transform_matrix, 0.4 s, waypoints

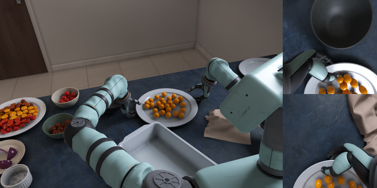R 664 -98 32, 59 62 -52, -35 -38 -86, 29, tips 13 19 104, 18 61 105, 4 59 105. L 647 173 32, 35 -78 -52, 21 -48 85, 28, tips 13 -19 104, 18 -60 106, 4 -60 105. Camera -182 320 712, 79 -16 -58, -24 -97 -6
right matrix: 0.731 -0.348 0.587 0.664 -0.682 -0.381 0.624 -0.098 0.007 -0.857 -0.516 0.032; gripper: 0.029; thumb: 0.013 0.019 0.104; index: 0.018 0.061 0.105; middle: 0.004 0.059 0.105
left matrix: 0.912 0.208 0.353 0.647 0.410 -0.479 -0.776 0.173 0.007 0.853 -0.522 0.032; gripper: 0.028; thumb: 0.013 -0.019 0.104; index: 0.018 -0.060 0.106; middle: 0.004 -0.060 0.105

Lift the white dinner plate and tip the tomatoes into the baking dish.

right matrix: 0.731 -0.348 0.587 0.662 -0.682 -0.379 0.625 -0.082 0.005 -0.857 -0.515 0.032; middle: 0.003 0.061 0.105
left matrix: 0.912 0.209 0.353 0.647 0.410 -0.477 -0.778 0.158 0.006 0.854 -0.520 0.031; gripper: 0.029; index: 0.018 -0.061 0.105
